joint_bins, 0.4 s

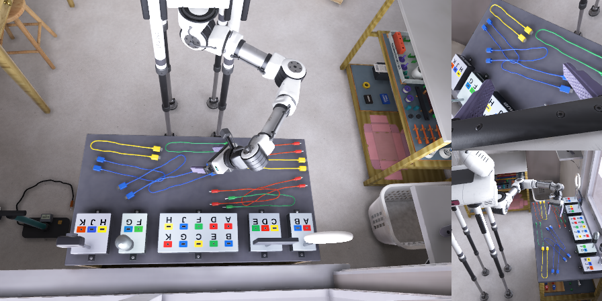R joints -66 86 85 101 -128 -89 -77, 666 7 989, -30 -59 -75, -69 68 -26, 110. Torso joints 663. Base. Camera 1049 -59 1980, -38 13 -92, 9 99 10

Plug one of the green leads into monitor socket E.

94 122 132 109 123 125 101 255 128 128 128 128
